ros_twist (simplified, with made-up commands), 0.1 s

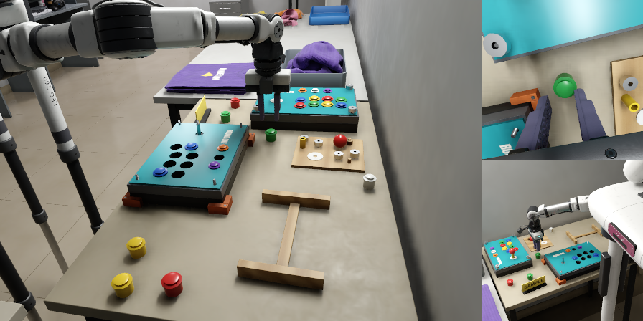R 742 290 73, 1 -1 -100, 99 15 0, 28. Base. Camera 1004 -554 480, -33 78 -52, 93 35 -7

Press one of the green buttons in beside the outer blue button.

twist: {linear: {x: 0.009, y: 0.000, z: -0.081}, angular: {x: 0.00, y: 0.00, z: 0.00}}
gripper: {position: 0.029}
cmd_vel: {linear: {x: 0.000, y: 0.000}, angular: {z: 0.00}}
